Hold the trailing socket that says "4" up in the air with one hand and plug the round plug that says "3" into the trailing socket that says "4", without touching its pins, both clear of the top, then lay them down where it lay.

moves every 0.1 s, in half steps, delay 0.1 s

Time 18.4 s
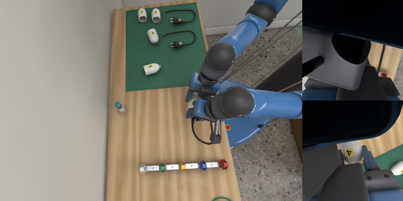C569 R529657312481596477403486521049e591623384 L526655296469595510592533479031e618628298

R502498505 L498502495
L499500493
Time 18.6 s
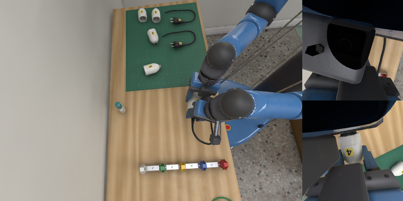C569 R529657312481595476403486521049e591623384 L526655296469594512592533479031e618628298

hold
hold
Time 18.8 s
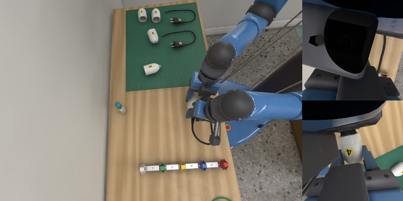C569 R529657312481595475403486521049e591623384 L526655295470594513592533479031e618628298

R502500505 L499500497
R501498503 L498500499497500501535
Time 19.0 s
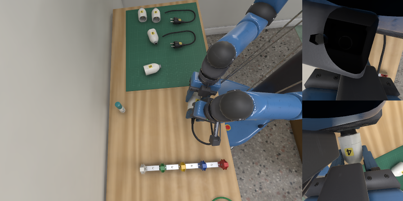C569 R529657312481595475403486521049e591623384 L526655295470594513592533479031e618628298

R502498501 L498500499
hold
